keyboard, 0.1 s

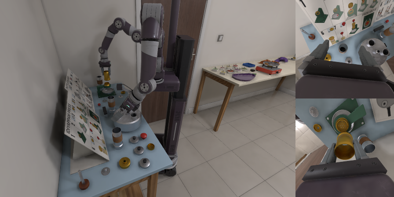R -386 503 1281, 1 100 -1, -100 1 -3, 52. L -138 436 576, -64 76 11, 20 4 98, 94. Base. Camera 690, 1 52 86, 100 -2 0

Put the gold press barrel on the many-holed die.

R> d1 f1 s10 x14
